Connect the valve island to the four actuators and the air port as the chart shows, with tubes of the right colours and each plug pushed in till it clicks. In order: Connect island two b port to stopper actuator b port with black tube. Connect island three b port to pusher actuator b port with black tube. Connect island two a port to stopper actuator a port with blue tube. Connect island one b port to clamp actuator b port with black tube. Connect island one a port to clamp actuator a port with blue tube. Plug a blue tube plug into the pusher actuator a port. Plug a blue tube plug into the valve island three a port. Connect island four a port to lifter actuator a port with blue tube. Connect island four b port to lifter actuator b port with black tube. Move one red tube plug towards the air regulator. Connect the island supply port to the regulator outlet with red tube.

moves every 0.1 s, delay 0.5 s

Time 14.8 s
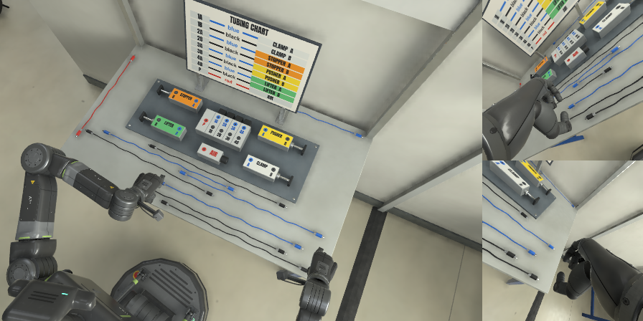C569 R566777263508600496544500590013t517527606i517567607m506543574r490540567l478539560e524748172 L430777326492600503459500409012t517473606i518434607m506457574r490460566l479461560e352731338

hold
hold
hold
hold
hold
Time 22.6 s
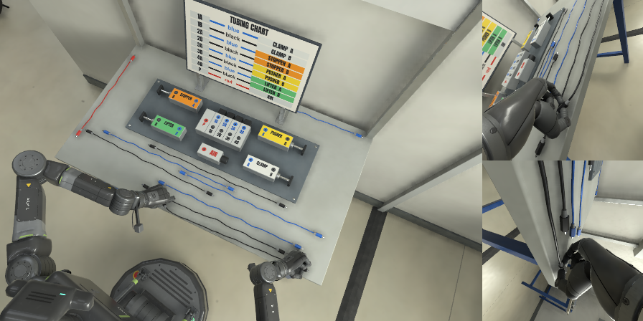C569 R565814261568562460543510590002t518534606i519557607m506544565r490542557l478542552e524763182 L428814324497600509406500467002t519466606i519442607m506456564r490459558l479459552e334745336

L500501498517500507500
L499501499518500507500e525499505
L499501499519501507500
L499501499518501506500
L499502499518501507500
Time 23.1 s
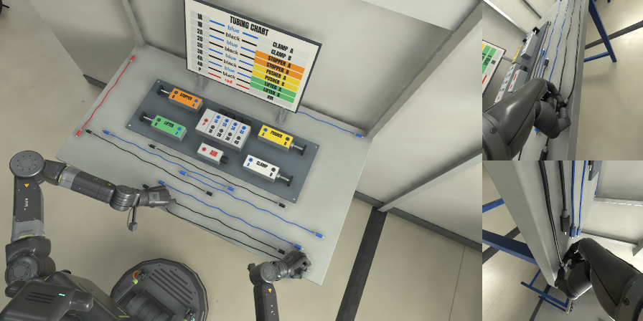C569 R565814261568561461543510590002t518534606i519557607m506544565r490542557l478542552e524763182 L428816325495598518402499482002t519465605i519441607m506456564r490459558l479459552e335745337

L499502499518501507500
L499502499519501507500
L499502499519501506500e534504499
L499502499519501505500
L499502500518501504500t498496498i500504499r500499499
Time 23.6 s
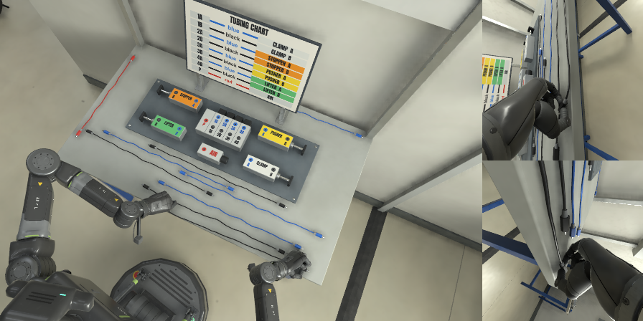C569 R565814261568561461543510590002t518534606i519557607m506544565r490542557l478542552e524763182 L428815326486586549402493483003t519466606i519441607m506456564r490459558l479459552e348745339

L498502500511501503500
hold
hold
L498502501501499500500
hold
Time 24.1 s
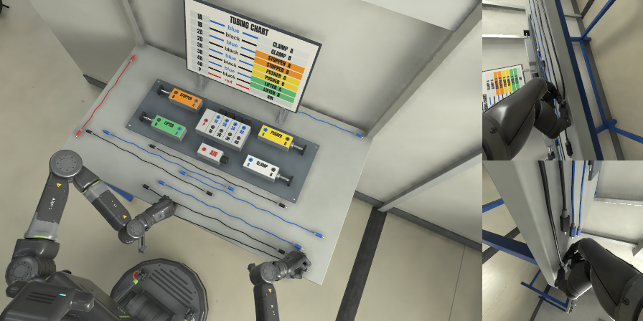C569 R565814261568561461543510590002t519534606i519557607m506544565r490542557l478542552e524763182 L428814326480565574402490482003t519466606i518441607m506456564r490458557l479459552e364747338

hold
hold
Rt500506497i501493497m500500501r500501501l501499501 Lt500492496i502509497m500500501r500500501l500500501
Rt500513493i502487493 Lt501485492i503515493
Rt501517491i503483490m500501500r500501500 Lt502481489i504519489m500499500
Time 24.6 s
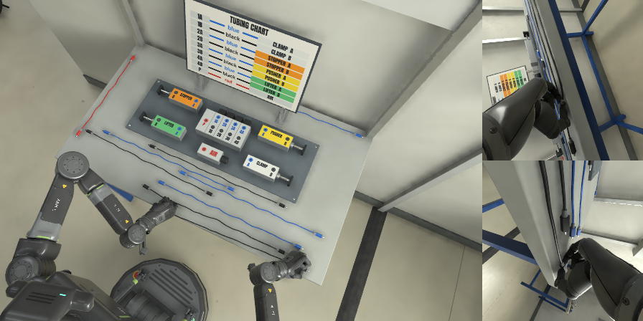C569 R565814261568562461543510590002t519534606i519557607m506544565r490542557l478542552e524763182 L428814326480561577402490482003t518466606i518441607m506456564r490458557l479459552e366748338

Rt501517491m500501498r500501499l500501499 L498502501m500500499r500499499l500499499
Rt501518490i503482489r500501498 Lt502481489m500500498r500499498
hold
Rl500500499
hold
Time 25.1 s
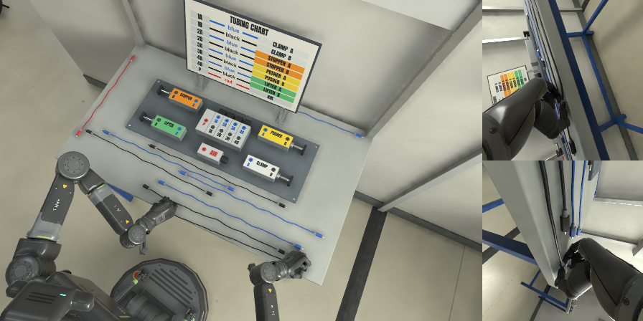C569 R566814261568562461543509590001t519535605i519557607m506544565r490542558l479541553e524763182 L428814326480561577402490482002t517466606i518442607m506456565r490458558l478459553e366748338

hold
hold
R500498498500501501500 L498497499497500500500
R498494499501501503500t501516491i504483489m500500499 L498492498494499499500t502482489i504517489l500500499
R495487501502501506500t500515492i503484490 L499484499491498498500t502483490i504517489
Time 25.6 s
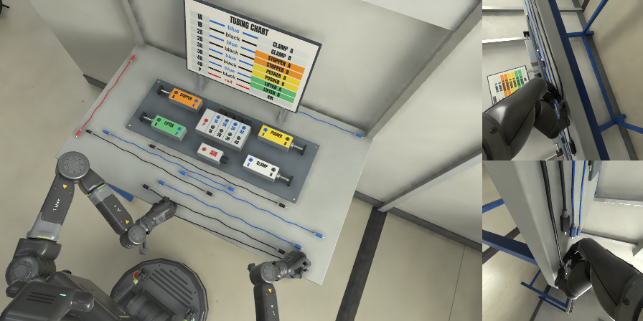C569 R565814261568562461543510590001t519535605i519557607m506545563r490543556l478542551e524763182 L428814326480561577402490482002t517465606i518442607m506456563r490457556l478458551e366748338

R490479505504501509500 L498478501489498496500t502484491i504516490
R483474509506501512500t500513494i503486491r500500499 L496474506487497494500e468480502
R475471515508501514500t500508497i502490494 L495473511485496493500i503515490e462479500
R469470520509501515500t500505498i501493496l500501499 L495473514484496492500
R465469523509501516500e503491512 L495473517483496491500
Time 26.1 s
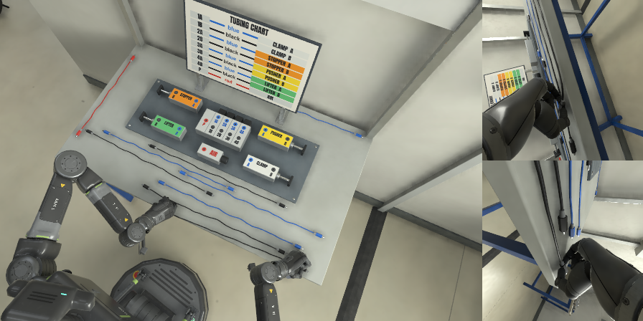C569 R565812261565565461543510590001t519535605i519556607m506545563r490543556l478542551e524762181 L428812325479567571402489482002t517465606i518442608m506456563r490457556l478458551e362746338

R463470524509500517500e503491515 L495472518483496491500t502485492i502515491
R462469525510500517500i500492495l501500501 L494472519483495491500
R463471524510501516500 L494473518483495491500
R462472524509501516500 L494473519483495491500
R462476525509500516500 L492477520484496492500
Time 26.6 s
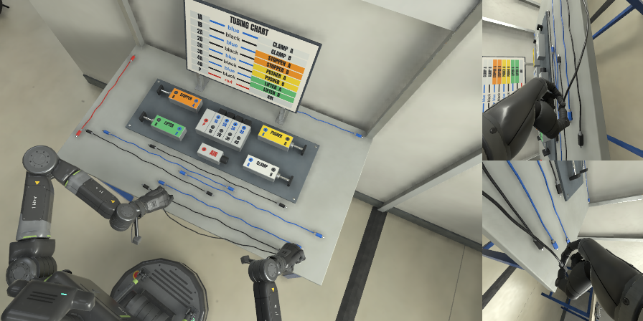C569 R551799270546584471542508590001t518535606i520557608m506545562r490543555l478542550e525758184 L427799330485585550403496477001t517465606i520442608m506456563r490457556l478458551e342737338

R461481526509500515500 L491481523484496492500
R458487528508501515500t500507497 L489485526484495491500
R457491529508501514500e497504526 L487489528484495491500
R456493530508500513500e496505526 L484492531483495491500
R456494529508500513500e495507526 L484493532483496491500
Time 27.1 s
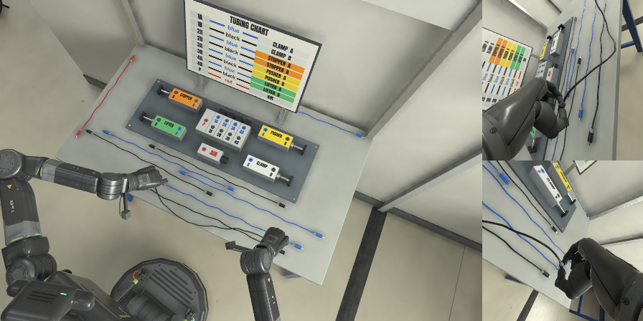C569 R530785284519597487541505591002t518534606i519556608m506545562r490543556l478542551e526756193 L424786339496598521405503469001t516465606i519443608m506456563r490457556l478458551e325734333

R455495529508500513500e494509527 L484494531483496491500
R456496529508500513500 L485495531484495491500
R456496529508500513500 L485495531484495492500t504486492
R456496529508500513500 L485495530484495492500
R456495529508501513500 L485494530484495491500e505503503
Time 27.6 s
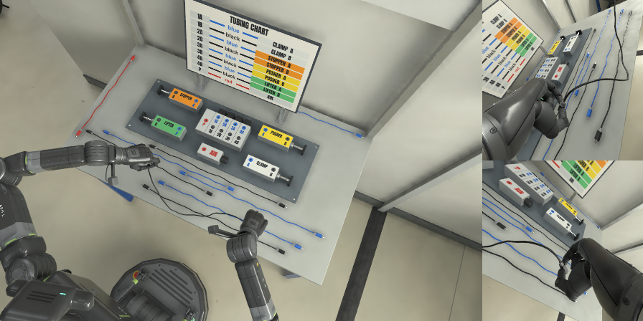C569 R507781300494600501541502591001t518534606i519556608m506545562r490543556l478542551e524759206 L418781354511599491409507460001t515465606i519443608m506456563r490457556l478458551e315737329

R457495529508501513500 L485495530484496491500e509504505
R457496529508500513500 L486495529484496492500
R457497528508500513500 L488496526485496493500
R460496526507500513500 L490496521488496494500
R464496523507501511500i502491494 L493497515491497496500t504485492i502514490
